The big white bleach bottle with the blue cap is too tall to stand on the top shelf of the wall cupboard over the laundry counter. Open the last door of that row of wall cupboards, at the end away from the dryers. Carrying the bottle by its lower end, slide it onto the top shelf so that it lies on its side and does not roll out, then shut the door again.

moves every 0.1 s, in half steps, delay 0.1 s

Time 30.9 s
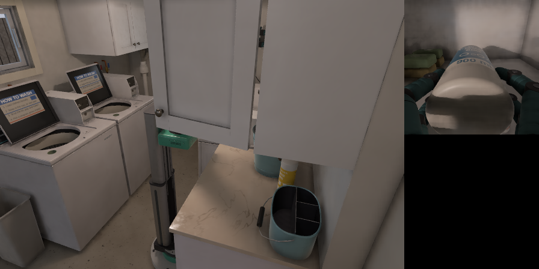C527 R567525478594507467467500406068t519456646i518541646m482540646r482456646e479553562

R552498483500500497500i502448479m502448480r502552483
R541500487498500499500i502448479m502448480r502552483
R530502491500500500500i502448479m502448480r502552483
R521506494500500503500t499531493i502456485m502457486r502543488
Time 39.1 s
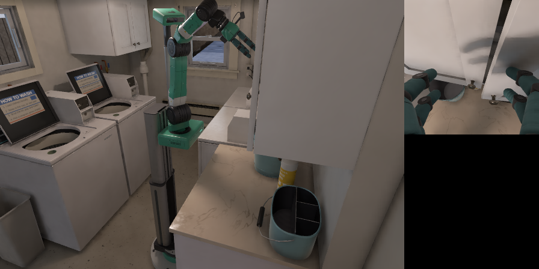C527 R554542534576564492489500401100t519442646i518558647m482558647r482442647e470546589

R533500491
R526500493501498498500
R517500495
R511500496
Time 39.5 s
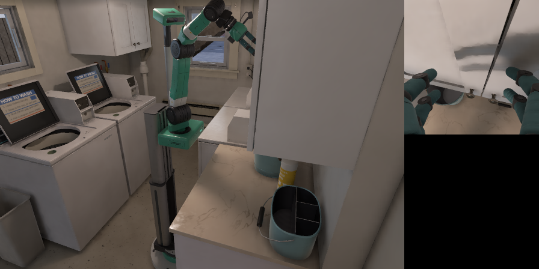C527 R562542532577564493491500400100t519442646i518558647m482558647r482442647e475547584

hold
hold
R503500500
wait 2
R492500501499498502500t500488500i500514500m500512500r500488500
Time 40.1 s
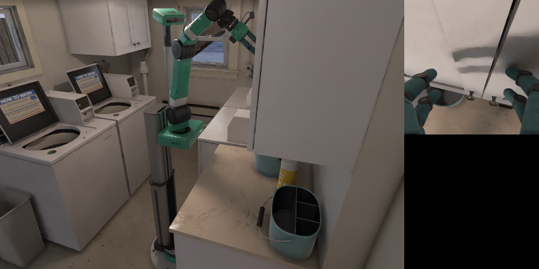C527 R563542531577564493491500400100t519442646i518558647m482558647r482442647e476547582

R479500504t500488501i500521499m500516500r500484500
R457500506499496504500t500490501i500516499
R436498510501496508500t500493500i500505500m500506500
R420498513501496511500i500498500
